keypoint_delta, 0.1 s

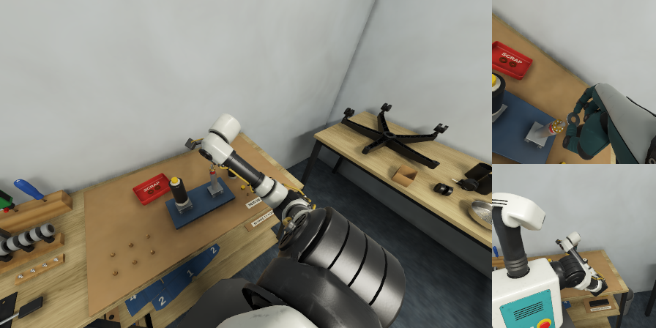R -121 474 511, -1 100 1, -55 -1 84, 11, tips 18 29 106, 18 64 108, 6 44 63, -10 42 57, -22 41 52. Base. Head -51 42. Camera 701, 2 69 72, 100 -3 0

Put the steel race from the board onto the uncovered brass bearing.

R498512496495499507507500490t500503499i501495498m500500500r500500500l500500500 B500500500
